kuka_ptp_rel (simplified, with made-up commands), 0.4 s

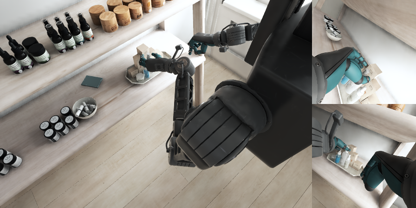R joints 15 66 -48 135 2 -43 74, 451 -156 593, 32 29 -90, 91 18 38, 0, tips 21 44 80, 17 48 125, 6 43 75, -10 40 66. L joints 10 1 -45 97 -59 -72 146, 575 14 599, 88 -32 -34, -34 -94 0, 36, tips 15 -21 125, 24 -72 125, 6 -72 125, -10 -40 66. Torso joints 38. Base. Camera -22 420 1258, 45 -32 -83, -65 -76 -6

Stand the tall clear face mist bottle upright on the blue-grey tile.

R: PTP_REL {A1 0.09, A2 0.11, A3 0.05, A4 -0.06, A5 0.16, A6 0.11, A7 -0.04}
L: PTP_REL {A1 1.14, A2 0.19, A3 -0.55, A4 -1.00, A5 0.67, A6 -0.36, A7 0.68}
L: GRIP(35.7)
